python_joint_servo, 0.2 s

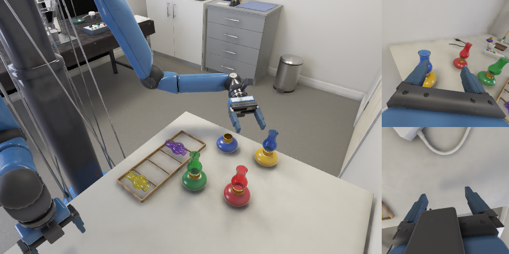R joints 7 -1 114 0 -113 -7, 415 -259 54, 0 0 -100, 0 -100 0, 94. L joints 40 13 80 75 -80 96, 584 359 127, 75 -61 -25, -63 -78 0, 79. Torso joints 686. Base. Camera 839 -258 654, -50 59 -64, 76 65 0
right.servo_j([0.130, -0.017, 1.992, 0.002, -1.973, -0.128])
right.gripper.move(0.094)
left.servo_j([0.694, 0.227, 1.393, 1.306, -1.391, 1.672])
left.gripper.move(0.079)
torso.move(0.686)
base.move(0.000, 0.000, 0.000)

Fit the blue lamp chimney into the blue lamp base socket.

left.servo_j([0.726, 0.288, 1.320, 1.295, -1.343, 1.672])
